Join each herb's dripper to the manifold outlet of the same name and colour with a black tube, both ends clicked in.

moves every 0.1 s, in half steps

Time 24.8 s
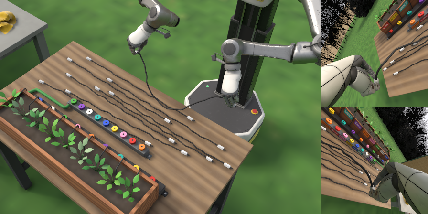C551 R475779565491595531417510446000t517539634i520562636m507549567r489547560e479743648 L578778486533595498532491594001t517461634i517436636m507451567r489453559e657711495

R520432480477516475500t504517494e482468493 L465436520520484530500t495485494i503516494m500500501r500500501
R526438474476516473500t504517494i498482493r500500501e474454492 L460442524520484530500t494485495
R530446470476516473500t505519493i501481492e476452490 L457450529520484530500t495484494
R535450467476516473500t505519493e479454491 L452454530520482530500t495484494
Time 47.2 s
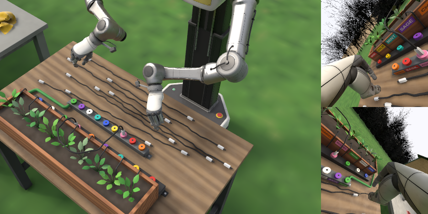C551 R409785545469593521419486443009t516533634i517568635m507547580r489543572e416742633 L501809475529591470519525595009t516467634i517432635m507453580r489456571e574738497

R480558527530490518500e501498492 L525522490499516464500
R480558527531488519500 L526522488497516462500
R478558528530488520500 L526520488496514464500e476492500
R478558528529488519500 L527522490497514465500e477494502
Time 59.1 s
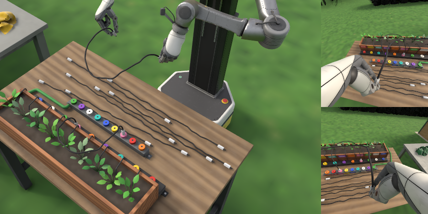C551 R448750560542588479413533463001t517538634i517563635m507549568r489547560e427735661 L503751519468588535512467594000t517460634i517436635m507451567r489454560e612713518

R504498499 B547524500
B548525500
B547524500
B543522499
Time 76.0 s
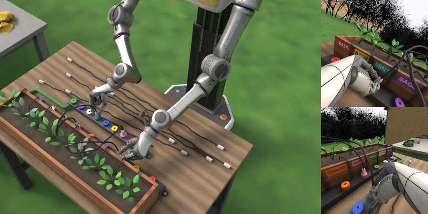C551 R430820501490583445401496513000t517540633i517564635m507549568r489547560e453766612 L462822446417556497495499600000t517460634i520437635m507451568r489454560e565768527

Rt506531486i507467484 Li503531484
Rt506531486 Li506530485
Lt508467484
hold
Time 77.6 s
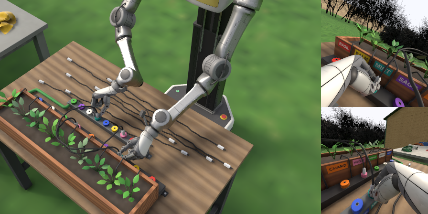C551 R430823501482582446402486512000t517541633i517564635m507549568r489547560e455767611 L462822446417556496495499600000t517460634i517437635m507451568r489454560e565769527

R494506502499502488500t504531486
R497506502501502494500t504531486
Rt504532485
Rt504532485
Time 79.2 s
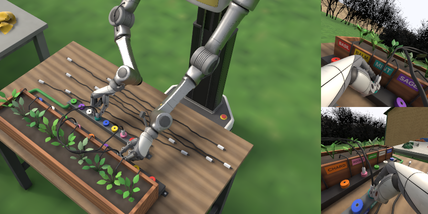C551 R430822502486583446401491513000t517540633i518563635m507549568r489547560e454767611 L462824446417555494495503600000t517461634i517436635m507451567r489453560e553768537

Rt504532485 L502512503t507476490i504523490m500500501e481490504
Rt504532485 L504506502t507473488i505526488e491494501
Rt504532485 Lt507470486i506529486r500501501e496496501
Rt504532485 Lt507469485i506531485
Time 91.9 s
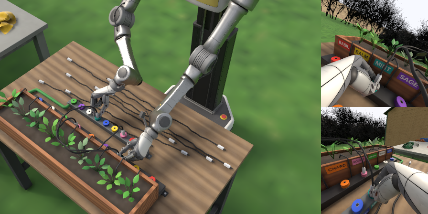C551 R430822502486583446401491513000t517540633i517563635m507549568r489547560e454767611 L462824446417555494495503600000t517459633i517436635m507451568r489454560e551767538

Rt510533484 Lt508471486
Rt511533484 Lt508471486
Rt511533484 Lt508470486
Rt511533484 Lt508471487
Rt511533484 Lt508471487
Rt511533484 Lt508471486
Rt511533484 Lt508471486
Rt511533484 L506506501499500496500t508471486
Rt511533484 L506504501497500492500t508471487
Rt511533484 L506502501495500489500t508471487
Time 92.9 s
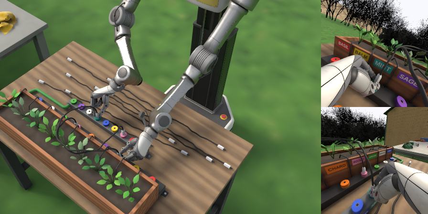C551 R430822502486583446401491513000t517540633i517563635m507549568r489547560e454767611 L462824446418557494495504600000t517459633i517436635m507451568r489454560e551768538

Rt511533484 L506502501492500486500t508471487
Rt511533484 L506502501494500485500t508471487e517506490
Rt511533484 L507504502494500485500t509470487
Rt511533484 L507504502493500488500t509470487e521506487
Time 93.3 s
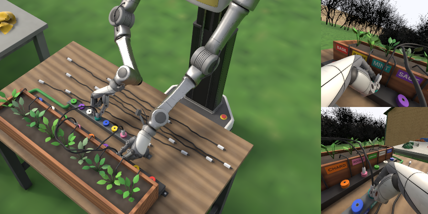C551 R430822502486583446401491513000t517540633i517563635m507549568r489547560e454767611 L461823446424564491496509599000t517459633i517436635m507451568r489454560e553769537

Rt511533484 L507506502493502488500t509471487i507533483
Rt511533484 L508506501493502488500t509471487
Rt511533484 L508508501t508471487
Rt511533484 Lt508471487
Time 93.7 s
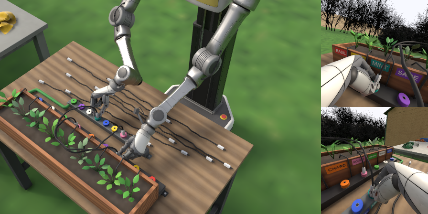C551 R430822502486583446401491513000t517540633i517563635m507549568r489547560e454767611 L461823447428568489498513599000t517459633i517436635m507451568r489454560e555769536

Rt511533484 Lt503469485i506532484
Rt511533484 Lt503470485
Rt511533484 Lt503470486
Rt511533484 Lt504470486
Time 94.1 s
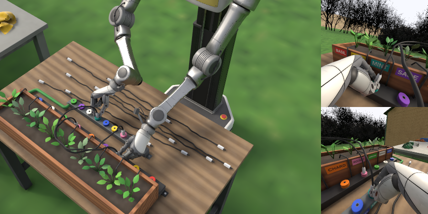C551 R430822502486583446401491513000t517540633i517563635m507549568r489547560e454767611 L461823447427568489498513599000t517458633i518435635m507451568r489454560e555769536

Rt511533484 Lt503470486
Rt511533484 Lt503470486
Rt511533484 Lt503470486
Rt511533484 Lt504470486
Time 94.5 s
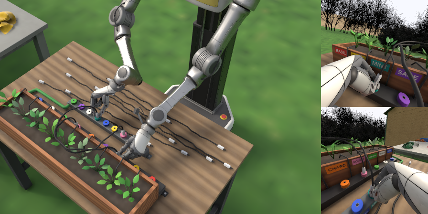C551 R430822502486583446401491513000t517540633i517563635m507549568r489547560e454767611 L461823447427568489498513599000t517458633i518435635m507451568r489454560e555769536

Rt511533484 Lt504470486
Rt511533484 Lt504471486
Rt511533484 Lt504471486
Rt511533484 Lt504471486
Rt511533484 Lt504470486
Rt511533484 L512508499t504470486
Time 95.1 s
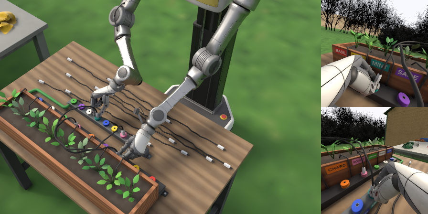C551 R430822502486583446401491513000t517540633i517563635m507549568r489547560e454767611 L461823447427568489498513599000t517458633i518435635m507451568r489454560e555769536

Rt511533484 L513508501500498500500t504471486
Rt511533484 Lt504471486e512504496
Rt511533484 L513508501500500503500t504471486
Rt511533484 L514508499t504471486
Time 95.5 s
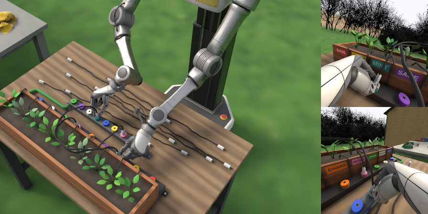C551 R430822502486583446401491513000t517540633i517563635m507549568r489547560e454767611 L462823447426567489497513599000t517458633i518435635m507451568r489454560e556770536

Rt511533484 Lt504471486
Rt511533484 Lt504471486e510500493
Rt511533484 Lt504471486
Rt511533484 Lt504471486
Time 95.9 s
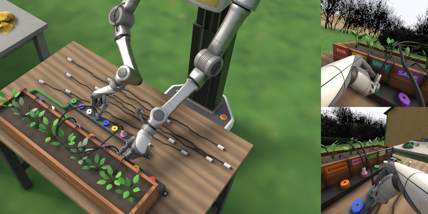C551 R430822502486583446401491513000t517540633i517563635m507549568r489547560e454767611 L462823447426566489498513599000t517458633i518435635m507451568r489454560e557770535

Rt511533484 Lt504471486
Rt511533484 Lt504471486
Rt511533484 Lt504471486
Rt511533484 Lt504471486
R497504502501500494500t511533484 Lt505471486
R498500501500500490500t511533484 Lt505471486
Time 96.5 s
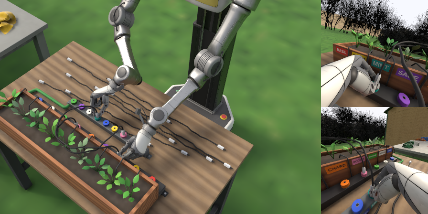C551 R430822502488583446401494512000t517540633i517563635m507549568r489547560e454767611 L462823447426566489498513599000t517458633i518435635m507451568r489454560e557770535

R498498501t511533484 Lt505471486
R500494503t511533484
Rt511533484
Rt511533483 Lt503470486
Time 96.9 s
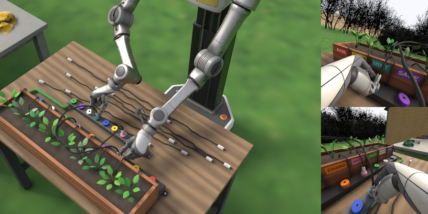C551 R430822502490583446401496512000t517540633i517564636m507549568r489547560e453767612 L462823447426566490498513599000t517458633i518435635m507451568r489454560e557770535

Rt511533483 Lt503470486
Rt511533483 Lt503470486
Rt508526489i504477490 Lt503470486
Rt503509497i501492497 L508502501500498500500t503470486
R501498502t500499500i500501500 L504496502t503470486
L503492500t503470486
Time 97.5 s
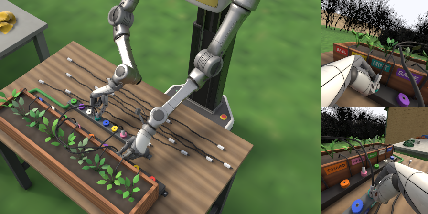C551 R430822502490583446401496512003t517538634i517565636m507549568r489547560e453767612 L462823447425566489497513599000t517459633i518435635m507451568r489454560e557770536

L504488502t503470486
R502492506t500500499i500501500 L506484501t503470486
R503486510t500498500i500503500 L506476498497500500500t503469485
R505470521t499494500i499506500m500499503r500499503 L506458501498500494500t503476490i504526489m500500499r500499499
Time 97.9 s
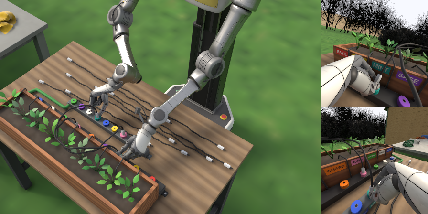C551 R430820503490583446401496512005t516536633i517567636m507549568r489547561e453767613 L462821446426566489497513599000t517459633i518435635m507451568r489454560e560771535

R507456530t499494501i499504500m500498505r500499506 L508446507499502486500t501484494i502518493
R510442537m499499508r500499506e475494530 L519442509501504474500t501485495i503517494
R511436542m499500505r500499506e472492533 L533442501502504466500t502481493i504521492
R510430545i500499500m500500503r500498505e472492533 L550452491503504460500t502477491i504524490
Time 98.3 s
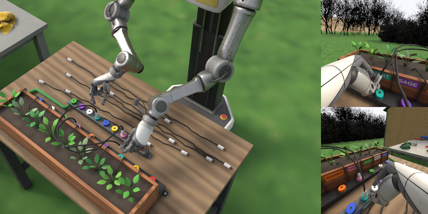C551 R432808511490583446401496512012t515531634i516571636m507547575r489545568e448766621 L467810446440579490501513599000t517460634i517435635m507451567r489453560e570771529

R509430546501500502500m500500502e475494533 L565464480502504459500t502474489i504527488m500500501e538476443
R511430546m500500502r500499502e478492531 L576472475502504459500t503471487i506530486e534472445
R513432548m500500502e480492530 L579476470502502459500t503469485i506533484r500501501e529472452
R515432551500500500500m500500502e481492529 L581482468501502457500t503469485e521470455
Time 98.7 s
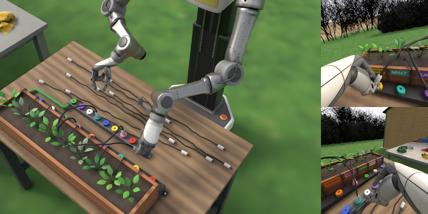C551 R434794521489583446401495512011t515531634i516571636m507547577r489543571e443765628 L484806441465594493507510599000t517459634i518436635m507451568r489453560e578767519

R518434551m500500502e484494526 L581486468501502457500t503469485
R519436553m500500502e486494525 L579494470502504459500t503469485
R520438555e488494524 L580502467502504459500t503469485
R522436554e490494520 L580504467502502459500t503469485
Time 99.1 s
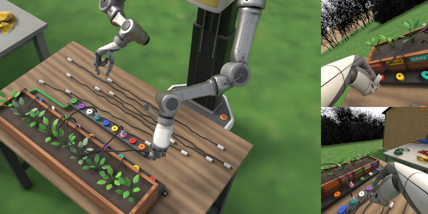C551 R438781532489583446401495512011t515531634i516570636m507546579r489543571e440764635 L501806435494600494512506599000t517459633i518436636m507451568r489454560e583762511

R522438554e490494517 L579506470501502460500t503469485
R522440554e491494514 L578510471501502460500t503469485
R520442552e493494510 L575510470502502462500t503472487i505530486
R518452541e494496505 L558506478502502469500t502477490i503525489m500500499r500499499
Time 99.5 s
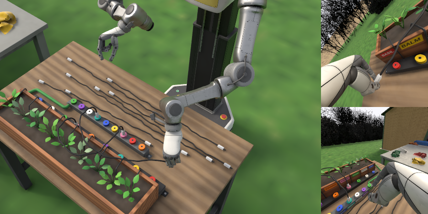C551 R442769543489583446401495512011t515531634i516570636m507546580r489543571e438763639 L518808428522597495515501599000t517459633i517436635m507451568r489454560e585757506

R512466531 L544504485501502477500t502478491i504524490
R506482515 L522500494t501483494i501519493
Lt501487495i495515494
Lt502486495i495515494
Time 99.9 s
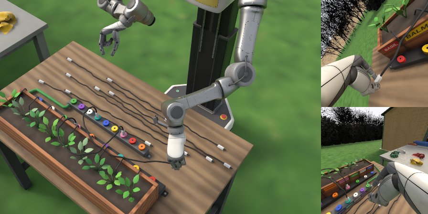C551 R443765545489583446401495512011t515531634i516570636m507546580r489543571e437762639 L522808427529596495516500599000t517460634i518436636m507451567r489453560e586756505

Lt502485495i500515495
Lt502485495m500500501
hold
hold
hold
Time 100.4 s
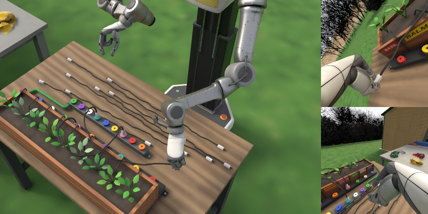C551 R443766545489583446401495512011t515531634i516570636m507546580r489543571e437762639 L522808427529596495516500599000t517460634i517435636m507451568r489453560e586756505

R501504502 L501504502
R501518502e499518498 L501518502e492516499
R502536503e499536498 L501534502e492534499
R501548502e500548500 L501548502t502485495r500501501e493546500
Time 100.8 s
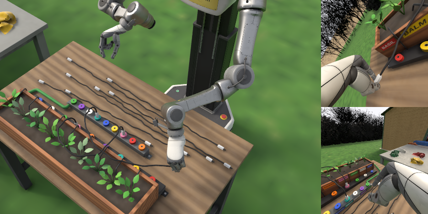C551 R443771545489583446401495512011t515531634i516570636m507546580r489543571e438766640 L522814427529596495516500599000t517460634i517435636m507451568r489453560e585760505

R500550500e501546502 L501550502t502485495e491544501
R501548502e501544502 L501548504t502485495e493542500
R502540503e500542500 L502540503t502485494e494540499
R502538503e499540498 L501536502t502485494e493538498
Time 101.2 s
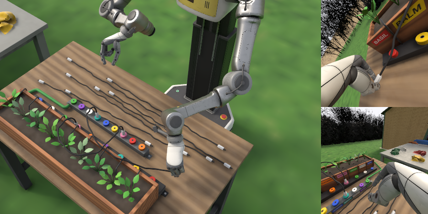C551 R443781545489583446401495512011t515531634i516570636m507546580r489543571e438776640 L522824427528596495516500599000t517460634i517435636m507451568r489454560e585769505

R501536502e498540497 L501534502t501485494e493538498
R501526502e496536491 L501526502t501485495e495536496
Lt501485495
Lt501485495
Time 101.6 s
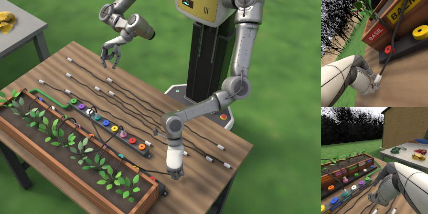C551 R443785545489583446401495512011t515531634i516570636m507546580r489543571e437783639 L522828427529596495516500599000t517460634i517435636m507451568r489454560e586776505

Lt501485495
Lt501485495
Lt501485495
L500500503t501485495
L500504503t501485494
